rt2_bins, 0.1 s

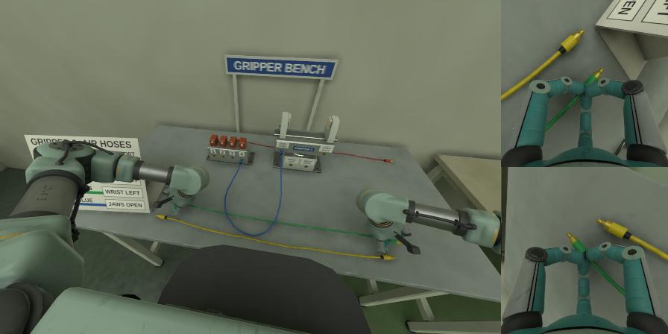R 390 -424 32, -1 -58 -82, 2 82 -58, 4, tips 0 -10 129, 12 4 132, -7 2 133. L 415 366 33, 8 57 -82, 12 81 57, 4, tips 0 10 129, 9 -3 133, -10 -3 133. Base. Camera 105 12 624, 68 10 -73, 15 -99 0

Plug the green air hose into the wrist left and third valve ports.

0 128 128 128 128 128 128 255 128 128 127 127 127 127 129 128 127 128 128 128 128 128 128 255 128 127 128 126 129 127 129 129 127 128 128 128
